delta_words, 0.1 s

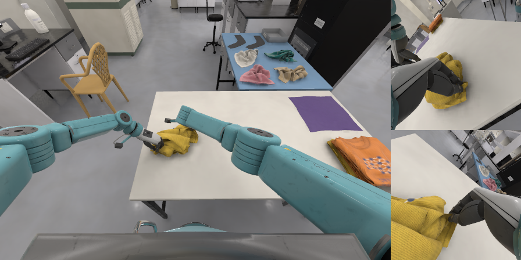R -14 588 476, 0 100 0, 31 0 95, 0, tips 15 40 125, 21 51 126, 5 48 126. L -195 627 369, 0 100 0, -100 0 0, 0, tips 14 -39 125, 22 -50 126, 5 -49 124. Base. Head 0 52. Camera 1447, 0 79 62, 100 0 0

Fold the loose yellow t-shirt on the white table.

R right 3 up 6 near 1 ccw 1t505537480i497476487m500488493 L left 1 up 4 near 1 tipaway 0t505464481i497524488m500509495 B500500500 E500500
